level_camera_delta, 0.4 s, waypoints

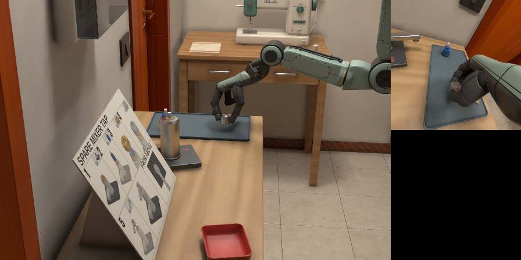R 104 736 1768, -12 98 -17, -83 0 56, 27, tips 20 34 148, 31 80 149, 8 80 149, -13 51 67. Base. Camera 790, 0 41 91, 100 0 0

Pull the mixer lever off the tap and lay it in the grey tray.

R500522500501500500486t503533488i498486496m499484494r500500500 B501500500
